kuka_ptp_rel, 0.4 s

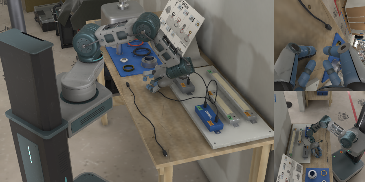R joints -26 93 64 88 -64 63 -55, 454 -61 35, 10 79 -60, 75 34 57, 33, tips 0 -26 158, 26 0 158, 0 26 157, -26 0 157. Torso joints 574. Base. Camera -936 -1148 1092, 65 55 -53, 63 -77 -2

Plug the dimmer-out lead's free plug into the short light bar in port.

PTP_REL {A1 -0.36, A2 0.35, A3 1.27, A4 -0.40, A5 0.99, A6 -0.45, A7 -1.10}
GRIP(33.4)
